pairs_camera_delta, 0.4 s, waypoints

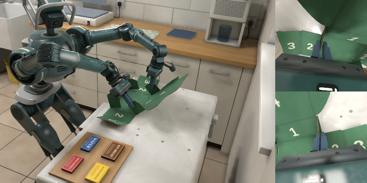R -27 63 1273, 56 82 15, -41 43 -80, 2. L 76 -29 1431, -17 83 54, -41 43 -80, 10. Base. Camera 748, 5 -87 -50

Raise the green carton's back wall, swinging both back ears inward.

R: position x=-3 y=+1 z=+2 rotation rx=-1.2 ry=+1.2 rz=-1.9 grip=-1 | L: position x=+0 y=+1 z=+0 grip=-9 | base forward=+0 left=+0 turn_left=+0.0
